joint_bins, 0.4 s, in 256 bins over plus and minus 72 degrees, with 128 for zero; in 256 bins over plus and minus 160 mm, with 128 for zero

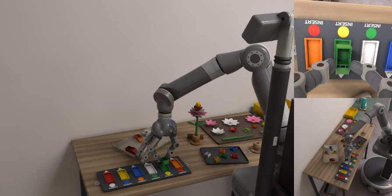R joints -32 20 27 107 -21 66 -58, 323 420 70, -10 4 -99, -16 99 6, 23, tips 0 -24 176, 30 111 168, 0 22 178, -30 111 168. Torso joints 578. Camera -927 744 845, 91 -18 -36, -20 -98 0

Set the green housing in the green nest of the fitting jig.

128 131 128 131 129 121 131 14 128 128 128 128 128 128 128 128 128 128 128 128 128
